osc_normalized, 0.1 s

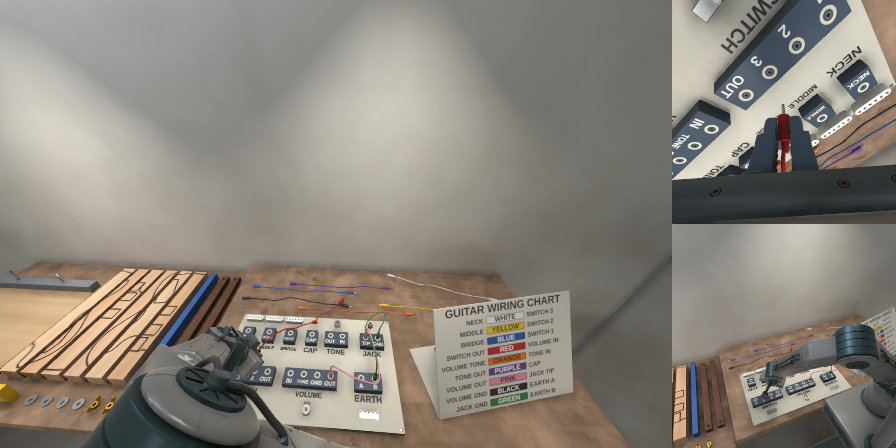R 350 405 110, 44 -6 -90, 59 78 23, 11. Base. Camera 13 155 769, 85 5 -53, 6 -100 0

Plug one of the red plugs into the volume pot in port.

[-0.089, -0.066, -0.011, -0.096, -0.035, 0.022, 1.00, 0.000, 0.000, 0.000]
